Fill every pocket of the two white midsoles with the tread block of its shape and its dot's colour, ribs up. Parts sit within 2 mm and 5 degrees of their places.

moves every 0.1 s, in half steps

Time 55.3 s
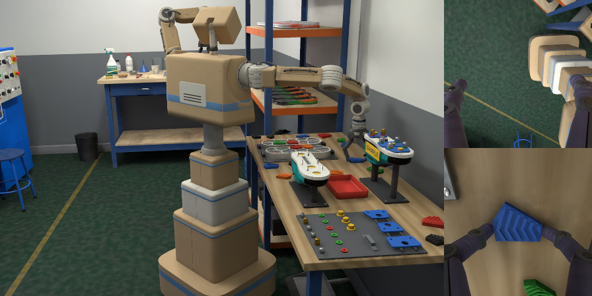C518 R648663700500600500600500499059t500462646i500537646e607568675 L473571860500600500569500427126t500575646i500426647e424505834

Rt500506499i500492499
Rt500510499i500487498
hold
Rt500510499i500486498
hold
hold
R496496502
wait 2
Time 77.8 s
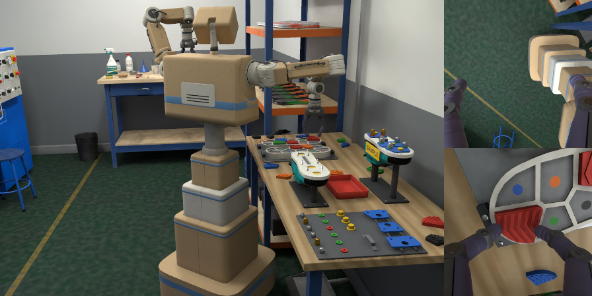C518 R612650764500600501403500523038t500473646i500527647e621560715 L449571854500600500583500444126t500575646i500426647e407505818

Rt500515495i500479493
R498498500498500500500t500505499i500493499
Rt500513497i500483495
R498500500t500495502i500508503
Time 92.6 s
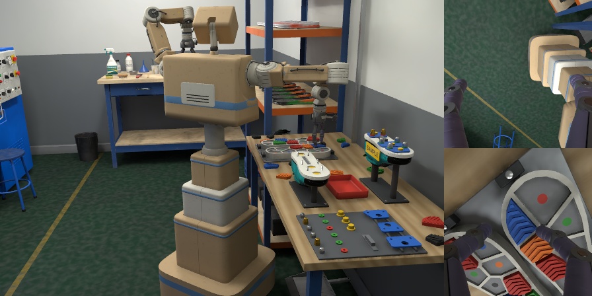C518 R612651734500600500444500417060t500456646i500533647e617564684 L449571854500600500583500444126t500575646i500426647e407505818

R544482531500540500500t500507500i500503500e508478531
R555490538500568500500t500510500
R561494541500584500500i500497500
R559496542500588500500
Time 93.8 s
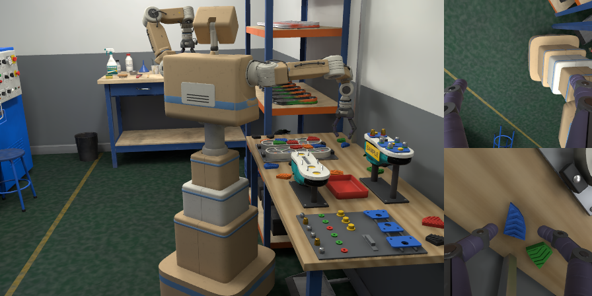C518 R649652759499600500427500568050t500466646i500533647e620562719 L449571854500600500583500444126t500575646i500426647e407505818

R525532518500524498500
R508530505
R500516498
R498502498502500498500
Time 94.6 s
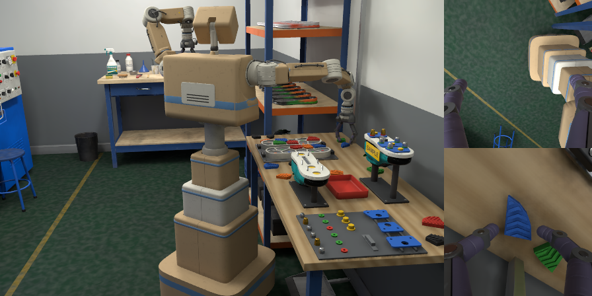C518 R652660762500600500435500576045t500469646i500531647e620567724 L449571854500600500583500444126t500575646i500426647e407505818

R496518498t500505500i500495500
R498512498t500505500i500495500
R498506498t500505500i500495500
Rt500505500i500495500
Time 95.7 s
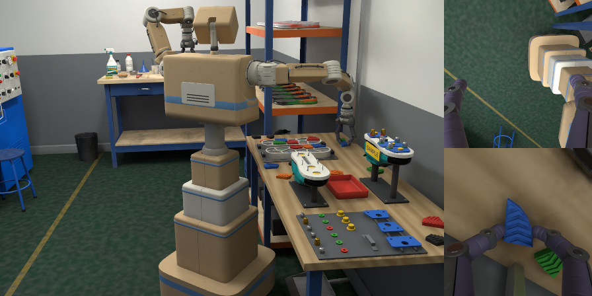C518 R652661762500600500435500576031t500477646i500524646e620568724 L449571854500600500583500444126t500575646i500426647e407505818

R477448494498460496500
R463450491496432496500
R455462489496418496500e502462470
R451476490498414494500
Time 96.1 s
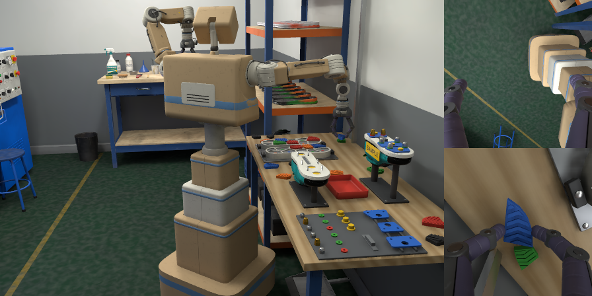C518 R646651760504600499409504540031t500477646i500524646e620560717 L449571854500600500583500444126t500575646i500426647e407505818

R451484488498412494500
R451488486498412494500
R451492486500414494500
R449494488502412494500
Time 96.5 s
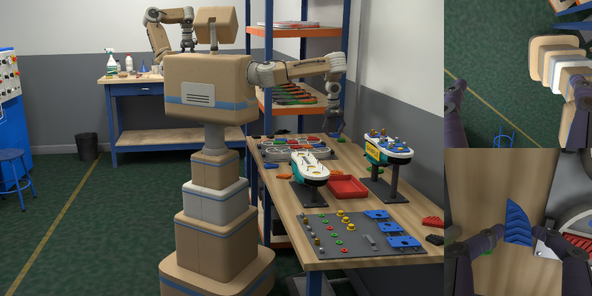C518 R635649757509600502404509475031t500477646i500524646e620557708 L449571854500600500583500444126t500575646i500426647e407505818

R449496488504414496500
R451496486504414496500
R453496488504416496500
R453496488506414498500
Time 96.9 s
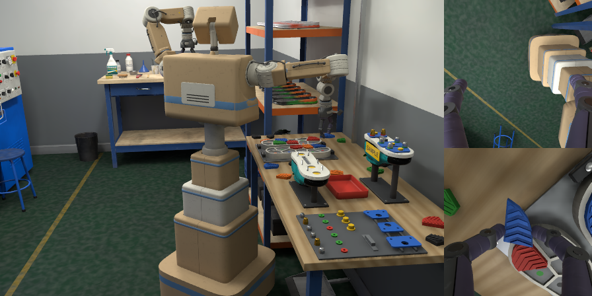C518 R625649755509599511439514422031t500477646i500524646e620559699 L449571854500600500583500444126t500575646i500426647e407505818

R453498486506414498500
R451500486506418498500
R447500486506430500500
R447504488504448502500
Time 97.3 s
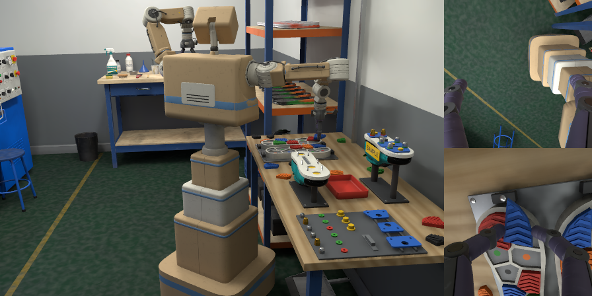C518 R614649752501598518494519402031t500477646i500524646e618562690 L449571854500600500583500444126t500575646i500426647e407505818

R463510491502470500500
R479516494
R492510497500498502500
hold
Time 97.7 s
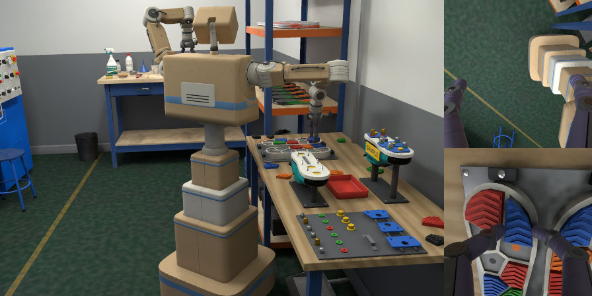C518 R609652751498598519508519402031t500477646i500524646e618563689 L449571854500600500583500444126t500575646i500426647e407505818

hold
hold
R498498500500502498500
R500498500500502496500
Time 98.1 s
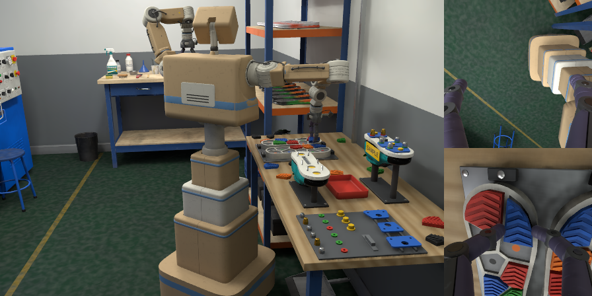C518 R609652751499598519507519402031t500477646i500524646e618563689 L449571854500600500583500444126t500575646i500426647e407505818

R500500500
R498504500
hold
hold
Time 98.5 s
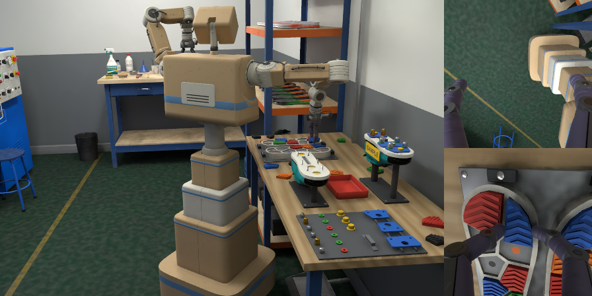C518 R609653751500598519507519402031t500476646i500524646e618563690 L449571854500600500583500444126t500575646i500426647e407505818

hold
R498498498t500504499i500493498
Rt500499500i500499500
Rt500498500i500502500
Rt500498500i500503500
hold
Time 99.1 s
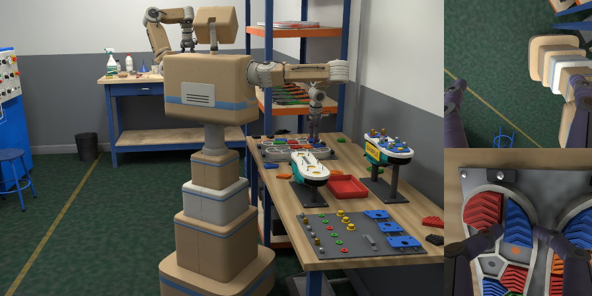C518 R609654751500598519507519402036t500474646i500526647e618564689 L449571854500600500583500444126t500575646i500426647e407505818

hold
Rt500499500
R498496498
R498492500494500498500t500499500
R498488502484500499500t500499500
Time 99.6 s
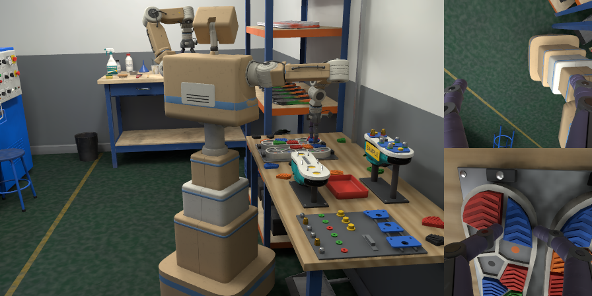C518 R609653751500598517507517402038t500473646i500527646e619563691 L449571854500600500583500444126t500575646i500426647e407505818

R498486504476500500500
R498486504474500500500
R498488502480500500500
hold
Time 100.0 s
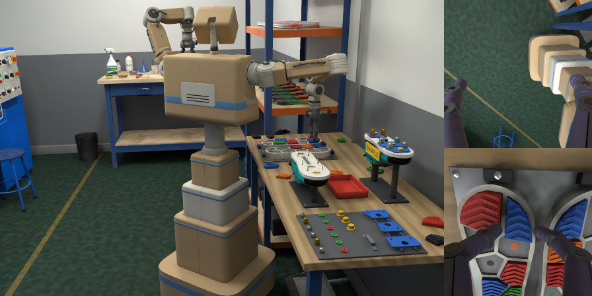C518 R609651752500600500507500400039t500472646i500527646e620558704 L449571855500600500583500444126t500575646i500426647e407505818

hold
hold
hold
hold
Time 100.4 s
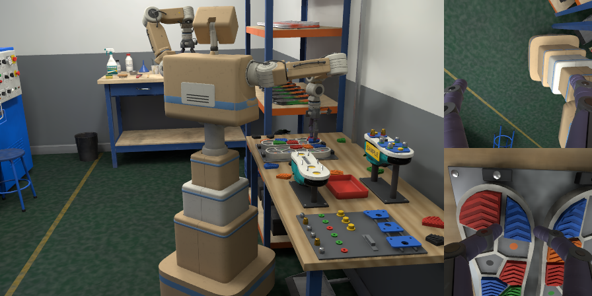C518 R609651752500600500507500400039t500472646i500527646e620558705 L449571854500600500583500444126t500575646i500426647e407505818

R498494498500514500500t500506500i500494500
R498492498500530500500t500512500i500488500
R498494500500538500500t500512500i500488500
R498496500500538500500t500504499i500494499
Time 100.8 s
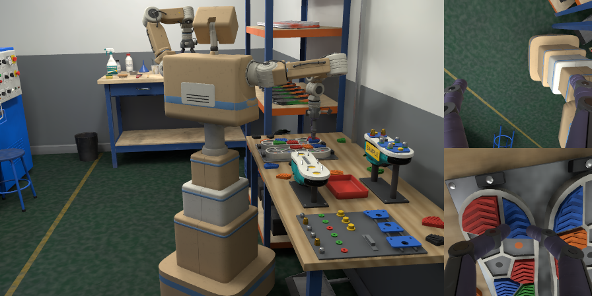C518 R609650752500600500489500401019t500482646i500518647e620558705 L449571854500600500583500444126t500575646i500426647e407505818

R498498500500536500500t500514494i500479491
R496498498500534500500t500505499i500493498
R496500498500522500500t500511496i500485494
R498500498t500494503i500508504
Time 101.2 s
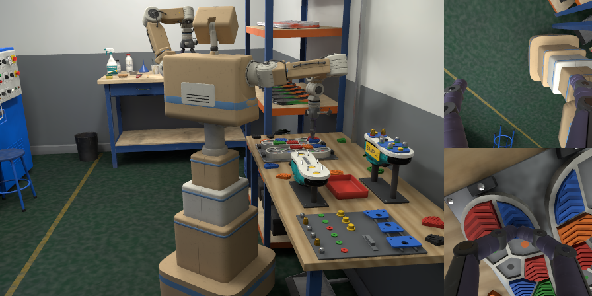C518 R609650752500600500466500406000t500492643i500505642e620559705 L449571854500600500583500444126t500575646i500426647e407505818

R500502500i500509504
R502506500
R502504498t500498501
R504502498
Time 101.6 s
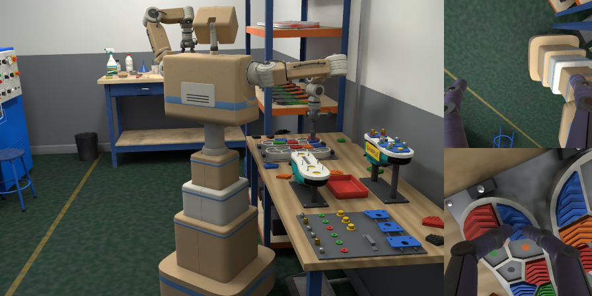C518 R609652752500600500466500406011t500485646i500513646e621559705 L449571854500600500583500444126t500575646i500426647e407505818

R504504498
R504506498
R504510498i500502501
R500512498
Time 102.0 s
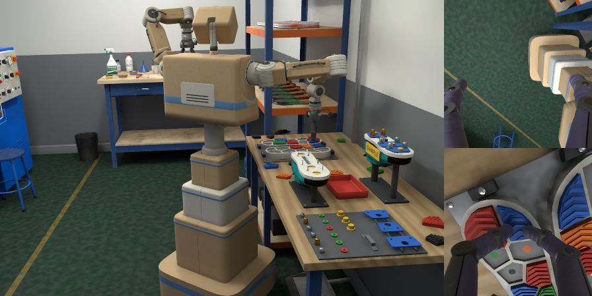C518 R610652752500600500466500406011t500486645i500514646e621560705 L449571855500600500583500444126t500575646i500426647e407505818

R496514496500500500500i500502502
R492514495t500498501i500502502
R492518495t500501500i500499500
R494520496t500504499i500494498
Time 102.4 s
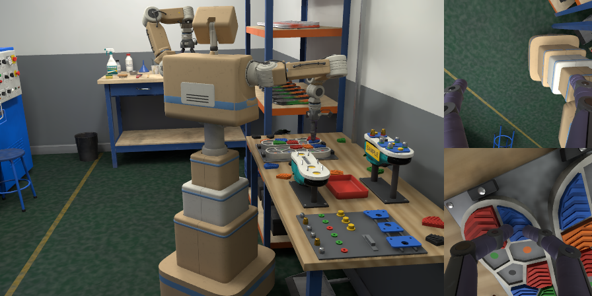C518 R610653752501600501466501406010t500486645i500513645e621560705 L449571854500600500583500444126t500575646i500426647e407505818

R496522496t500508497i500489496
R496520494t500510496i500485494
Rt500509498i500488495
Rt500505499i500494497
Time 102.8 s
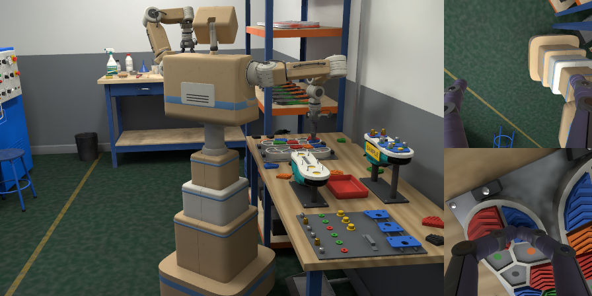C518 R610653753501600502466502406000t500492642i500504642e621560705 L449571855500600500583500444126t500575646i500426647e407505818

R493512486t500485505i500517505
R493500486t500469505i500529505
R491488491t500463504i500531504
R476482502t500465501i500529502
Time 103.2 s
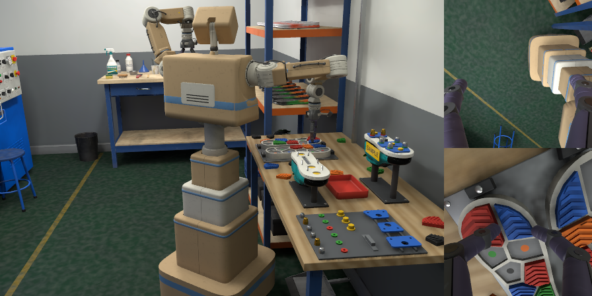C518 R609652752500600501466501406051t500462646i500530647e621560705 L449571854500600500583500444126t500575646i500426647e407505818

R453478512t500484499i500516500
R417482512500496500500t500505500i500504500
R391490516500492500500t500511501i500498500
R377496521498488500500t500509500i500496500
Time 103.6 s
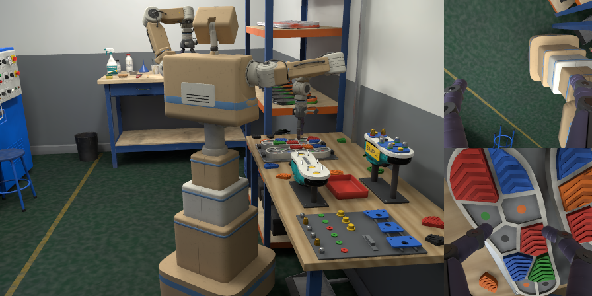C518 R590649755501600500470501405060t500461646i500538646e620558715 L449571854500600500583500444126t500575646i500426647e407505818

R374496528498488502500t500504500e474486632
R377498539500488502500t500502500e453488646
R384500555500486502500e439494643
R397502572500486502500e429502626
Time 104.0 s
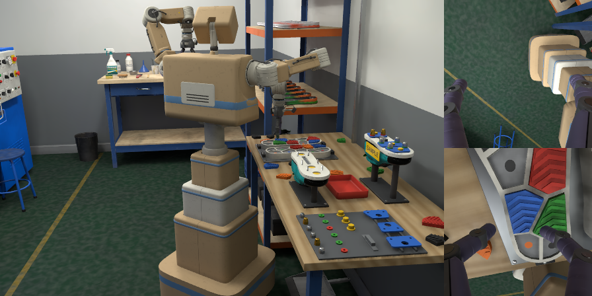C518 R565650765500600500479500402055t500464646i500536646e610556746 L449571855500600500583500444126t500575646i500426647e407505818

R410504587500486502500e424506606
R427506600500486502500e428508584
R444506609502488502500e431508565
R454506610502488502500
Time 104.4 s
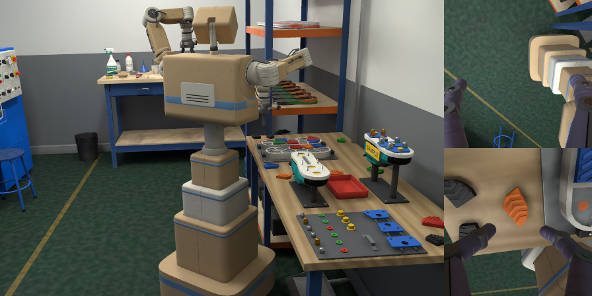C518 R551651785500600499488499401055t500464646i500536646e594557765 L449571855500600500583500444126t500575646i500426647e407505818

R460508607502490500500
R469514593502494500500
R477518572504496500500
R489524539
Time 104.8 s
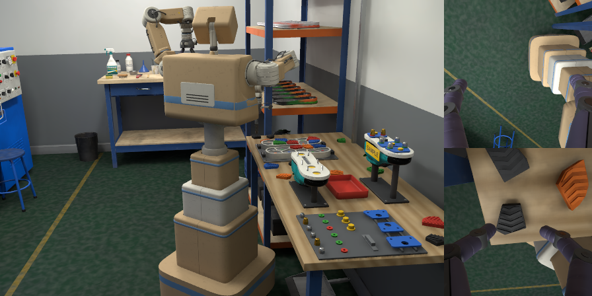C518 R542655806500600499493499400055t500464646i500536646e579560775 L449571855500600500583500444126t500575646i500426647e407505818

R499528514
R504518504
R504506498
hold
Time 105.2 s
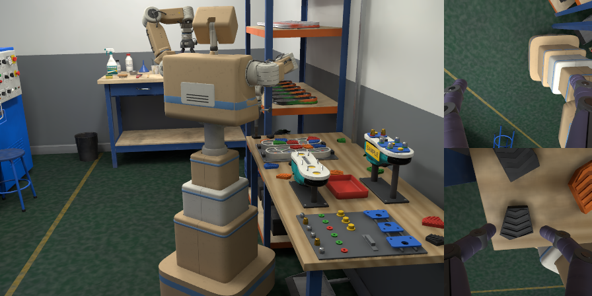C518 R542659807500600500493500400055t500464646i500536646e578563776 L449571855500600500583500444126t500575646i500426647e407505818

hold
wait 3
R504498496
hold
hold
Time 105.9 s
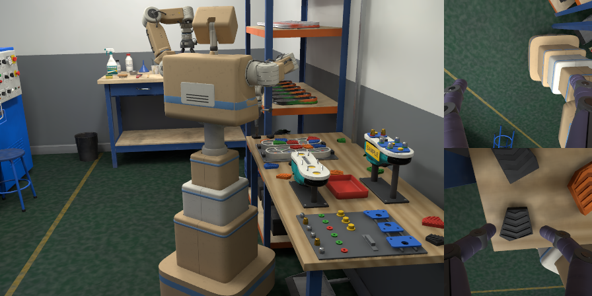C518 R543659807500600500493500400055t500464646i500536646e578563776 L449571855500600500583500444126t500575646i500426647e407505818

hold
R498506498t500505500i500495500
R498516500
R500518500t500505500i500495500
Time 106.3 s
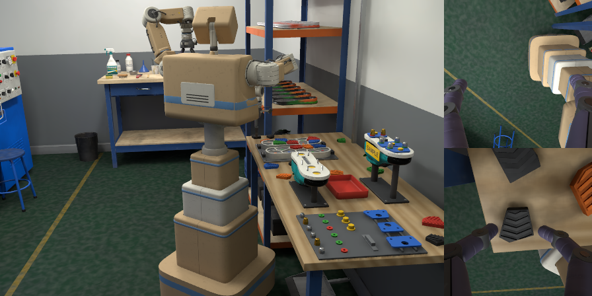C518 R543661807500600500493500400048t500467646i500533646e578564776 L449571855500600500583500444126t500575646i500426647e407505818

R502514498t500505500i500495500
R502506496t500505500i500495500
Rt500505500i500495500
Rt500501500i500499500
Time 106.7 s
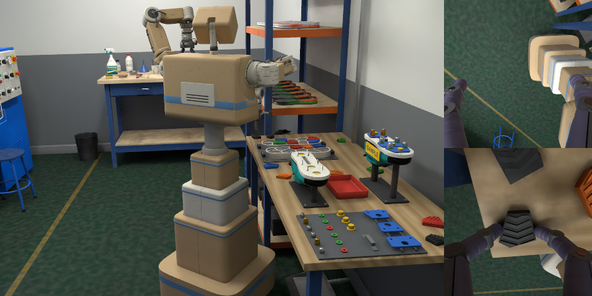C518 R543663807500600500493500400038t500473646i500527646e578566776 L449571855500600500583500444126t500575646i500426647e407505818

Rt500504499i500495499
Rt500507498i500489497
Rt500509497i500487496
R500494496
R500478494t500509498i500487497
R501460486500508500500
R505456460500530500500
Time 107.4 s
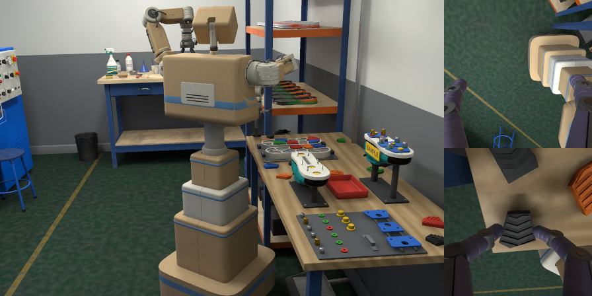C518 R543659806500600500491500400037t500474646i500527646e579563775 L449571855500600500583500444126t500575646i500426647e407505818

R507460435502552500500e538476477
R507470429504572500500e534472477
R505480429504586498500e523482484 Le504500504
R505486431502590498500e507478491
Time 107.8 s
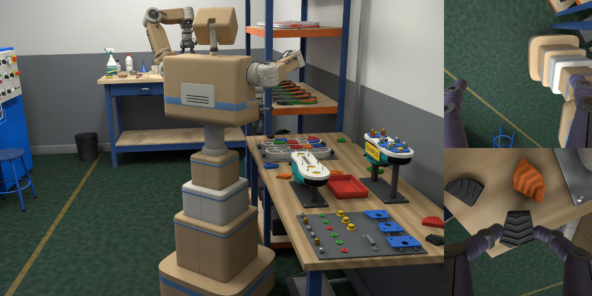C518 R544652792502600503444503417036t500474646i500527646e586558771 L449571855500600500583500444126t500575646i500426647e407505817

R507488435502592496500e502476496
R511490437502590496500e504478494
R517490439502590496500e500474494
R526490440500592496500e509478489
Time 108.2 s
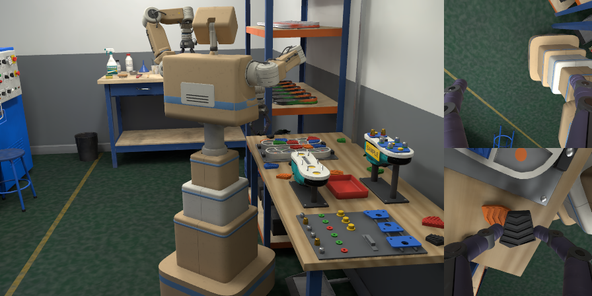C518 R547650779507600503405507470036t500474646i500527646e587553770 L449571855500600500583500444126t500575646i500426647e407505818

R532490445498592496500e519488485
R541492453498590496500
R547492460498590494500
R552496468498588494500
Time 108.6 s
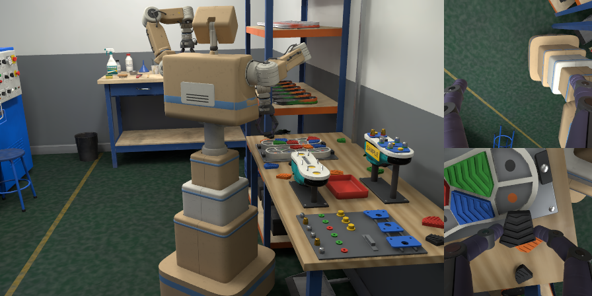C518 R554649770509600498405510529036t500474646i500527646e593551765 L449571855500600500583500444126t500575646i500426647e407505818

R558496475498590496500
R559496483496588496500
R561498487496586496500e542498449
R567500489496586496500
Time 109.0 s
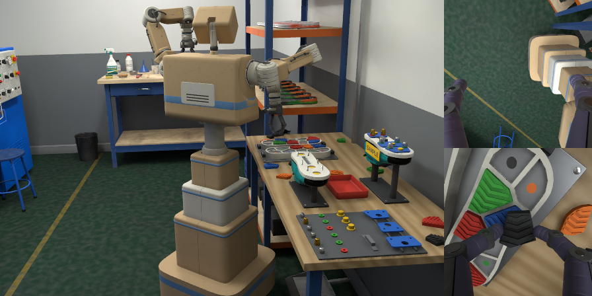C518 R568649765507599488451514586036t500474646i500527646e603551754 L449571855500600500583500444126t500575646i500426647e407505818

R569498491496582498500
R571500491496564498500
R566504491498542498500
R546512493500522500500
